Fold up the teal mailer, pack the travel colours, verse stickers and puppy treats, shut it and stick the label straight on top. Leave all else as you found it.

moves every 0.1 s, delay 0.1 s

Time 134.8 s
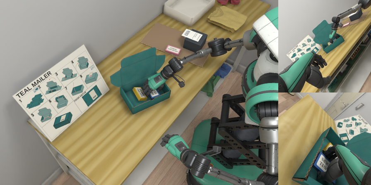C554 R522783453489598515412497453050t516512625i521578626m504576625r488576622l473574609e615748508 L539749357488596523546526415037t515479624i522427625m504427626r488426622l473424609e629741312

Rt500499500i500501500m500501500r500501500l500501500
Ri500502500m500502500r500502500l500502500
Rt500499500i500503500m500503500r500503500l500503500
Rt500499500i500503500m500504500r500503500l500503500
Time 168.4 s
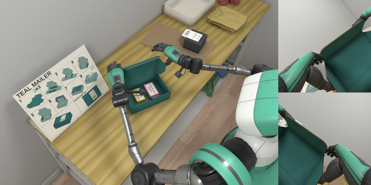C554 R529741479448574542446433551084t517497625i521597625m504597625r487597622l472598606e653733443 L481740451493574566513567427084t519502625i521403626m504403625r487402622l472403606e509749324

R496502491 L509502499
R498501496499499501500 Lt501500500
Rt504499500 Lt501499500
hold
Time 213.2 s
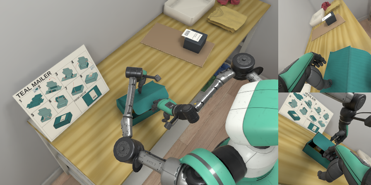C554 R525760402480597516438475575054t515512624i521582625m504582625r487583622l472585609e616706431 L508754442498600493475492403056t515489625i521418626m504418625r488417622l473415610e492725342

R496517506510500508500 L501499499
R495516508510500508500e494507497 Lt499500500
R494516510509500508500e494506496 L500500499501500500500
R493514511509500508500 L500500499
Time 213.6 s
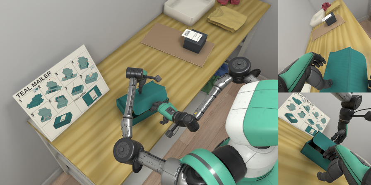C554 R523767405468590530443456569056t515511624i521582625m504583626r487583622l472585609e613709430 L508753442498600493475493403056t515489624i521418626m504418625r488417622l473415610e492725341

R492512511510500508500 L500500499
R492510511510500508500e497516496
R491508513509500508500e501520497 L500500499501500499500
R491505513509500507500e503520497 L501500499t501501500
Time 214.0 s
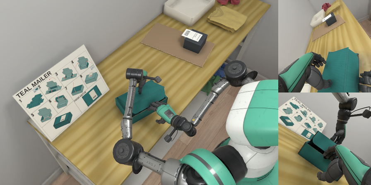C554 R519771410458580543449440562055t515511624i521582625m504581626r487583622l472585609e612716428 L508753442498600495475494403055t514488624i521418626m504418625r488417622l473415610e491726340

R494502509506500505500e503513498 Lt502502500
Lt503502500
Rm500504500 Lt504502500
Rm500505500 Lt504503500
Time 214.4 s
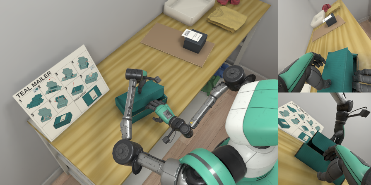C554 R517772413453574549453433557055t515511624i521582625m504580625r487583622l472585609e613719427 L508753442499600495475495403054t513487624i521418626m504418625r488417622l473415610e491726340

Lt505503501
R498499502m499506500 L501501499502500500500
R497499503 L501502497504500499500t506504501
R497499503m499506500 L501505495505500499500t506504500
R498498503 L503507494506500498500t506504500
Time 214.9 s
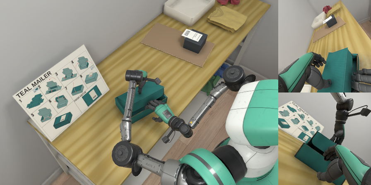C554 R517772414453574548453433557055t515511624i521582625m504581625r487583622l472585609e612719427 L508754441500600500475500403054t514487625i521418626m504418625r488417622l473415610e490727337

R499498502 L503509494506500498500t506505500
R500498500m500506501 L503510494507500498500
R501498498m500507501 L503511494507500498500e495509480
R503497496e503506500 L503512493507500498500t506505500
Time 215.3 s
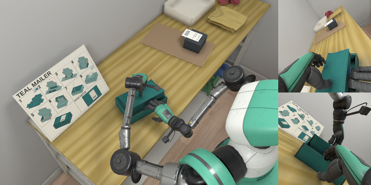C554 R517772413453574548453433557055t515511624i521582625m504581625r487583622l472585609e612720427 L509756439502599510474510404054t514487624i521418626m504418625r488417622l473415610e489731331

R505496491e506512499 L503514494507499497500t507505500
R510494490m500509500 L503514495507499497500t507506500
R520487501 L503513495506500498500t507506500
R529481514m500501500 L501511497505500499500
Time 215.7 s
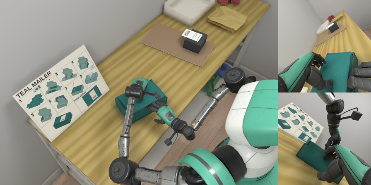C554 R522770411453574549453433557059t515511624i521582625m504588625r487583622l472585609e617722428 L510761437505598519475520405057t519490624i521418626m504418625r488417622l473415610e488735324

R534478521m500495500e536480517 L501511498505500499500t501503501
R532479520499501500500m500494500e536479515 L501511498504500499500t500502501
R520487512 L500507498t499501501
Lt498500500
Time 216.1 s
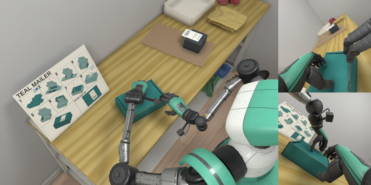C554 R534762419453574548453433558056t515511624i521582625m504583625r487583622l472585609e631715434 L511764437506597524475525407058t519491625i521418626m504418625r488417622l473415610e488737320

Lt498501500
Lt497501500
hold
Lt496501499
L499504500501500500500t495500499
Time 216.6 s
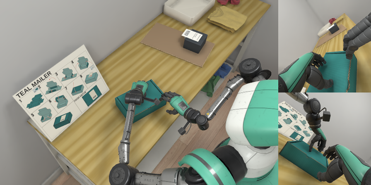C554 R535762419454574548453433558056t515511624i521582625m504583625r487583622l472585609e631715434 L511764437506597524475525406057t518490625i521418626m504418625r488417622l473415610e488737320

R499501501
L499503501t495500500
hold
R500500501 Lt494500500
Lt495499500
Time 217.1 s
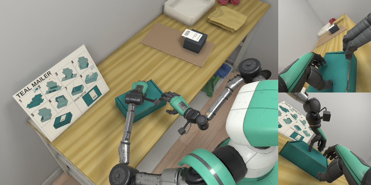C554 R534762419454574548453433558056t515511624i521582625m504583625r487583622l472585609e631715434 L511764437507597524475525406057t516490624i521418626m504418625r488417622l473415610e488737320

L499497501t498494500i500505500m500506500r500506500l500504500
L499485501t499488500i500511500m500511500r500511500l500510500
R506492508 L496473499502499501500t501488500i500512500m500511500r500512500l500510500
R518478522 L491468494504497503500t501496500i500503500m500501500r500506500l500507500
R527471534498499497500e551469508 L485472491507495506500t502484497i500508498m501504499r500503500l500504500
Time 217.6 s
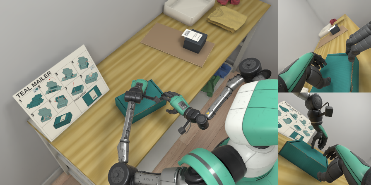C554 R536760422454574548453433558056t515511624i521582625m504583625r487583622l472585609e637712436 L509756436505596526476527407035t515478624i521429626m504429625r488429622l473425610e487734319

R529472540494497493500e558464502 L481479489509492509500t500498500i500502500m500502500
R527477541489495488500e559464495 L479487489511491511500t500495499i500506499m500503499
R523483540486494484500e552466491 L478490489511491511500t501487497i500509498m500506499
R520486539484493482500e539469489 L478491489511491511500t500503501i500498500m500500501
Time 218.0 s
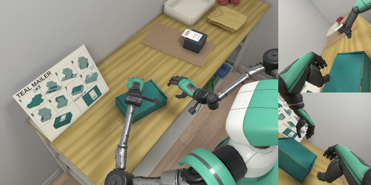C554 R548749439463585538442447562056t515511624i521582625m504582625r487583622l472585609e661697435 L500748432488591539483537409024t515472623i521434625m504431625r488430622l473427610e484733309

R519487539483493481500e525472490 L478490489511491511500i500495501m500499501
R519487539483493481500e513473492 L479491489511491511500
R519488539483493481500 L479491489512490511500m500499500
R515489530486494486500 L484492492509493509500
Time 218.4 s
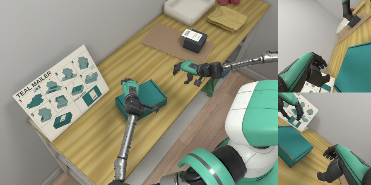C554 R558744456487598513425481564056t515511624i521582625m504582625r487583622l472585609e668685431 L490743428469580551488550414028t515475624i521431625m504431625r488430622l473427610e485733300

R507497512493496493500 L493500496504497504500
L497499500501499501500
R500501499
R501500499500500500500
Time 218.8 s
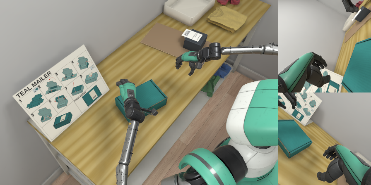C554 R561743462496600503421495561056t515511624i521582625m504582625r487583622l472585609e667684431 L487742427462575554489555417029t515475624i521431625m504431625r488430622l473427610e486734298

hold
hold
hold
hold
R500500499
